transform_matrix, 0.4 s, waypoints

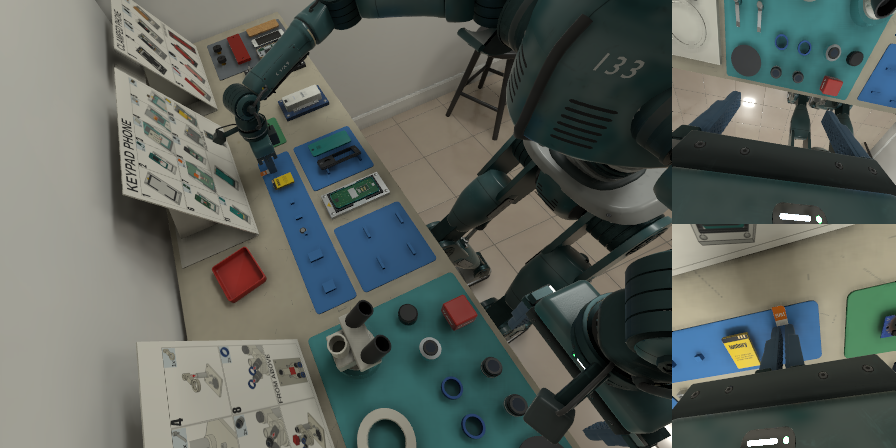R 543 -373 12, 0 0 -100, 2 -100 0, 5. L 330 298 230, 0 0 -100, 0 -100 0, 110. Base. Camera 516 289 665, -8 -54 -84, -92 37 -15
right matrix: 1.000 0.022 0.004 0.543 0.022 -1.000 -0.005 -0.373 0.004 0.005 -1.000 0.012; gripper: 0.005
left matrix: 1.000 0.001 0.002 0.330 0.001 -1.000 -0.001 0.298 0.002 0.001 -1.000 0.230; gripper: 0.110
base: 0.000 0.000 0.000

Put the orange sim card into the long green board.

right matrix: 1.000 0.016 0.003 0.550 0.016 -1.000 -0.003 -0.372 0.003 0.003 -1.000 0.010; gripper: 0.008
left matrix: 1.000 0.001 0.000 0.330 0.001 -1.000 -0.001 0.298 0.000 0.001 -1.000 0.230
